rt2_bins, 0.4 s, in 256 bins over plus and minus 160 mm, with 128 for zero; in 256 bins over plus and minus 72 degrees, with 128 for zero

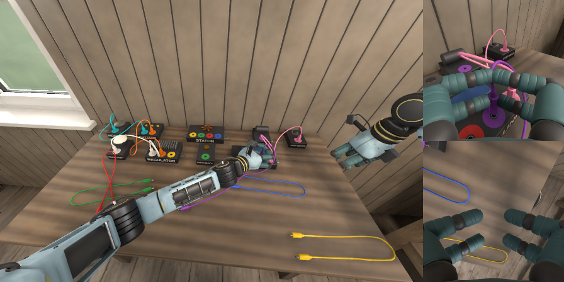R 483 -375 146, 17 6 -98, 34 -94 0, 22, tips 19 -19 109, 19 20 109, -19 19 109, -19 -20 109. L 593 -169 79, 69 -71 -14, -72 -70 -1, 0, tips 19 3 107, 19 -6 107, -19 -11 106, -19 11 106. Base. Camera 137 5 528, 73 6 -68, 8 -100 0

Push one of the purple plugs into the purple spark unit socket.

0 128 128 128 128 128 128 204 128 128 128 128 128 128 128 128 128 128 128 128 127 128 123 128 128 128 255 128 128 128 128 128 128 128 128 128 128 128 128 128 128 128
